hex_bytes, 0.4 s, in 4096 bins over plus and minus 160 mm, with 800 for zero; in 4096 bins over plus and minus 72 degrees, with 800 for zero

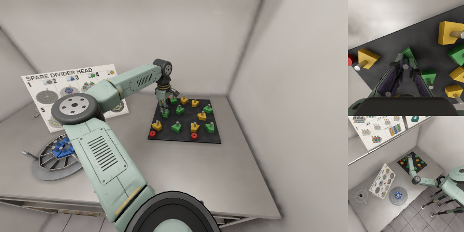R -53 446 535, 0 100 0, 40 0 92, 10. Base. Camera 508, 0 68 73, 100 0 0

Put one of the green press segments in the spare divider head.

9B866D5008018017BFF1E800800800
